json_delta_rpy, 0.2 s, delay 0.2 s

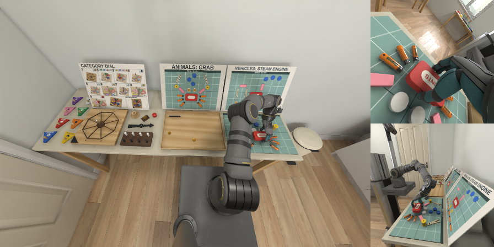R 383 -287 41, 0 0 -100, -100 0 0, 51, tips 13 8 104, 18 72 105, 4 72 105. Base. Camera 11 161 701, 56 2 -83, 4 -100 0

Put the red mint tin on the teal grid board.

{"arm": {"position": {"x": -0.2, "y": 0.5, "z": -11.0}, "grip": 0.45}}
